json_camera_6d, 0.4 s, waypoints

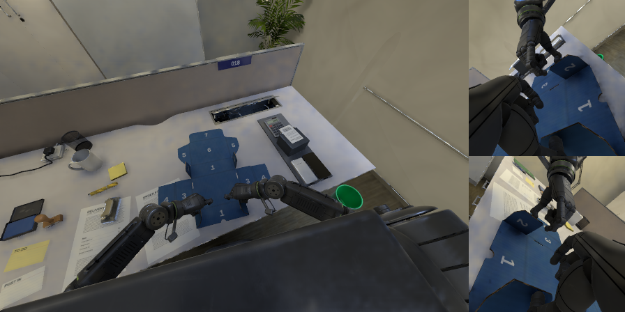R 2 186 656, -28 51 81, -96 -21 -19, 26, tips 15 13 90, 13 68 91, 5 37 62, -8 34 56, -17 33 50. L -123 213 638, 23 42 88, -82 57 -5, 26, tips 15 -13 90, 13 -68 91, 5 -36 62, -8 -34 55, -18 -33 50. Base. Camera 1458, 0 -55 -83
{"right": {"position": [0.002, 0.186, 0.656], "rotation": [-0.073, 0.831, -0.551, -0.958, -0.211, -0.192], "gripper": 0.026, "thumb": [0.015, 0.013, 0.090], "index": [0.013, 0.068, 0.091], "middle": [0.005, 0.037, 0.062], "ring": [-0.008, 0.034, 0.056], "little": [-0.017, 0.033, 0.050]}, "left": {"position": [-0.123, 0.213, 0.638], "rotation": [0.521, 0.710, -0.474, -0.821, 0.569, -0.050], "gripper": 0.026, "thumb": [0.015, -0.013, 0.090], "index": [0.013, -0.068, 0.091], "middle": [0.005, -0.036, 0.062], "ring": [-0.008, -0.034, 0.055], "little": [-0.018, -0.033, 0.050]}, "base": [0.000, 0.000, 0.000]}

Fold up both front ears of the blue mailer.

{"right": {"position": [-0.024, 0.201, 0.667], "rotation": [-0.074, 0.834, -0.547, -0.870, -0.321, -0.373], "gripper": 0.029, "thumb": [0.013, 0.009, 0.090], "index": [0.013, 0.068, 0.092], "middle": [0.005, 0.037, 0.063], "ring": [-0.008, 0.034, 0.056], "little": [-0.018, 0.033, 0.051]}, "left": {"position": [-0.097, 0.217, 0.657], "rotation": [0.522, 0.710, -0.472, -0.746, 0.649, 0.151], "gripper": 0.029, "thumb": [0.014, -0.010, 0.090], "index": [0.013, -0.068, 0.091], "middle": [0.005, -0.036, 0.063], "ring": [-0.008, -0.034, 0.055], "little": [-0.017, -0.033, 0.050]}, "base": [0.000, 0.000, 0.001]}
